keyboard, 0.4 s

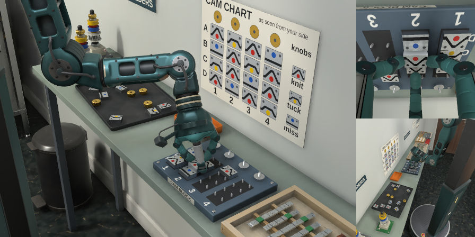R 50 678 966, 19 97 13, -7 -12 99, 29, tips 0 -27 152, 24 14 152, -11 7 147. Base. Camera 729, -1 50 87, 100 1 0

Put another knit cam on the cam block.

> f9 x13 thumb 0 -2 1 index 2 2 2 middle -2 2 1
